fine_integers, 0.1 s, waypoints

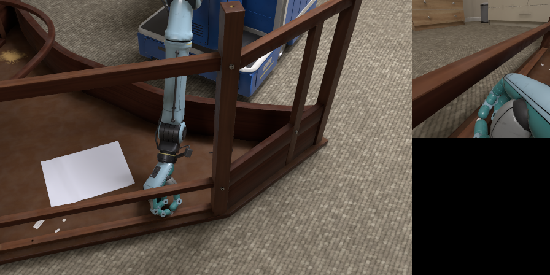R 973 313 42, 19 54 -82, 94 -33 0, 0, tips 20 43 128, 22 65 130, 8 52 79, -11 48 71, -25 47 64. Camera 1666 824 1287, -60 -34 -72, -51 86 2
97302,31264,4153,-22125,-15626,-6839,0,1970,4342,12763,2212,6494,12967,796,5201,7918,-1139,4818,7097,-2486,4734,6404

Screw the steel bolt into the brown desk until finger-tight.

97314,31305,4048,-25210,-11821,-7731,34,2229,5344,12313,2362,5685,12521,794,5197,7642,-1189,4915,6799,-2456,4721,6289
